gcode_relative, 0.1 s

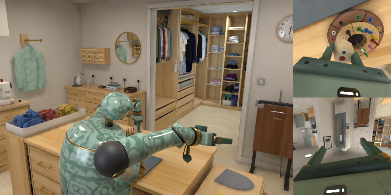R 401 -354 1296, 96 6 -29, -12 97 -21, 110. L 498 566 999, 0 0 -100, 3 100 0, 49. Base. Camera -254 -970 1671, 46 85 -23, 88 -48 1

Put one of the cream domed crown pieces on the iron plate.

T2 G91 G1 X-0.7 Y0.6 Z-2.2 A-0.5 B0.2 C0.0 S39.2
